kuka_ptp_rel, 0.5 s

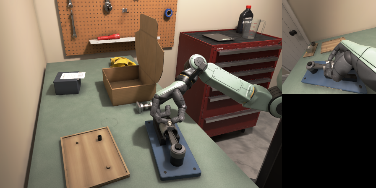R joints 28 -2 116 50 -81 8, 549 -9 84, 16 75 -65, 98 -20 0, 2, tips 23 39 129, 24 68 131, 8 52 79, -13 49 72. Torso joints 652. Base. Camera 778 496 490, -23 -85 -47, -97 25 1

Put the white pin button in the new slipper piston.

PTP_REL {A1 0.03, A2 0.75, A3 2.05, A4 -0.27, A5 -1.82, A6 2.14}
GRIP(0.3)
SET_thumb({thumb_x -1.0, thumb_y -1.2, thumb_z 0.2})
SET_index({index_x -0.4, index_y 0.4, index_z 0.9})
SET_middle({middle_x 0.0, middle_y 0.5, middle_z 1.7})
SET_ring({ring_x 0.0, ring_y 0.5, ring_z 0.5})
